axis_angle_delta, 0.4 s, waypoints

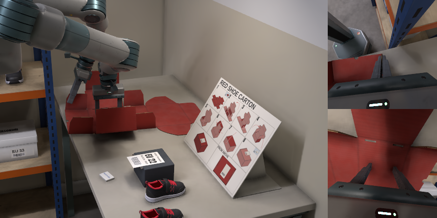R 563 161 17, 4 11 -99, -93 36 0, 80. L 477 358 58, -37 14 -92, 36 93 0, 3. Base. Camera -313 -1428 898, 54 73 -42, 81 -58 3

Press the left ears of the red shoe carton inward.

right position: 0.0 -0.1 -1.0; rotation: 0.56 -0.14 0.82 0.5; gripper: 8.0
left position: 6.4 -2.4 3.5; rotation: -0.50 -0.78 0.38 1.7; gripper: 0.4
base: 0.0 0.0 0.0
